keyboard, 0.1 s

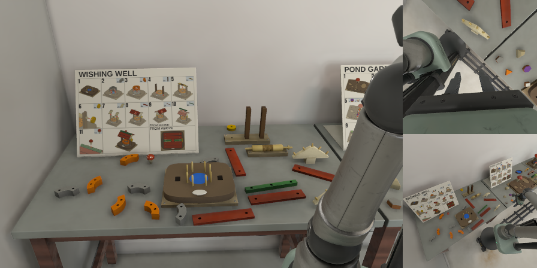R 494 469 700, 0 100 0, 64 0 77, 43. Camera 1611, 0 48 88, 100 1 0

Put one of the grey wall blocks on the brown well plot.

> a21 f5 w9 e1
